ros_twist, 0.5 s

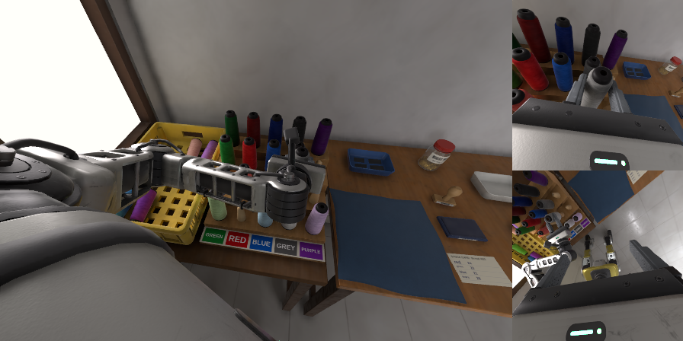R 396 -73 572, 0 0 -100, 0 -100 0, 110. L 459 151 234, 87 23 -43, 26 -97 1, 40. Base. Head 34 48. Camera 105 44 585, 56 37 -74, 56 -83 0

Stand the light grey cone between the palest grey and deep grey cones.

right_twist: {linear: {x: 0.000, y: 0.000, z: 0.000}, angular: {x: 0.00, y: 0.00, z: 0.00}}
right_gripper: {position: 0.110}
left_twist: {linear: {x: 0.000, y: -0.001, z: -0.056}, angular: {x: -0.01, y: 0.00, z: 0.00}}
left_gripper: {position: 0.031}
cmd_vel: {linear: {x: 0.000, y: 0.000}, angular: {z: 0.000}}
head: {pan: 0.00, tilt: 0.00}
